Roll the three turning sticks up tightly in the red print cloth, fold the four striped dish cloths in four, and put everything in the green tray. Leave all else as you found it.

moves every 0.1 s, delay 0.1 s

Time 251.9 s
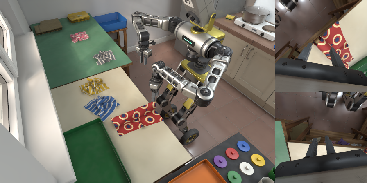C546 R516702516500600500575499433024e505648587 L532709434495598479453479414056e585661394

L500498500495519499500
L500498501494519499500
L501498500495518499500
L501498500495518500500
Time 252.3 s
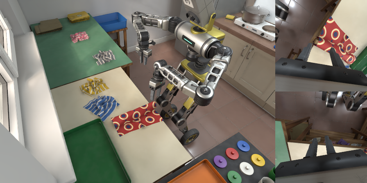C546 R516702516500600500575499433024e505648587 L532708434489596474431474432056e585659394

L500498500495518500500
L500497500495518499500
L500498500495518499500
L501499500495519499503e502491497
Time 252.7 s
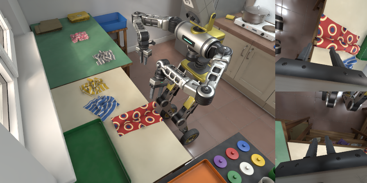C546 R516702516500600500575499433024e505648587 L532707435482594470416470456056e585658393

L501499500495519499500
L500498500495518499500
L500498500495518500500
L500499500495518500500
